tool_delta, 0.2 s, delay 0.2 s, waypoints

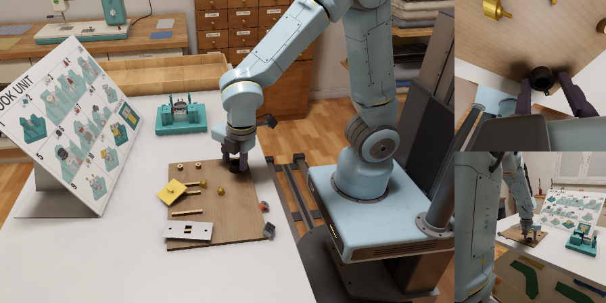R 21 511 650, 0 100 0, -76 0 64, 42. Camera 542, -2 59 81, 100 3 0

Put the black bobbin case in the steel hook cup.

R500500500500500500490
